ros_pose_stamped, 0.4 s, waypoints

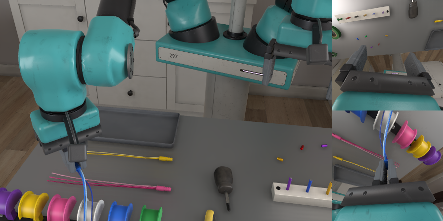R 827 -30 896, 1 0 -100, 87 -49 1, 8. L 589 284 1009, 0 0 -100, 0 -100 0, 94. Camera 1141 310 1291, -74 -38 -56, -45 89 0
right_pose: {position: {x: 0.8268, y: -0.0297, z: 0.8963}, orientation: {x: 0.863, y: 0.505, z: 0.004, w: 0.005}}
right_gripper: {position: 0.0077}
left_pose: {position: {x: 0.5885, y: 0.2836, z: 1.0092}, orientation: {x: 1.000, y: 0.000, z: 0.000, w: 0.000}}
left_gripper: {position: 0.0940}

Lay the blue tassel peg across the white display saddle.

right_pose: {position: {x: 0.8161, y: -0.0235, z: 0.8456}, orientation: {x: 0.892, y: 0.451, z: 0.003, w: 0.004}}
right_gripper: {position: 0.0057}
left_pose: {position: {x: 0.5885, y: 0.2836, z: 1.0093}, orientation: {x: 1.000, y: 0.000, z: 0.000, w: 0.000}}
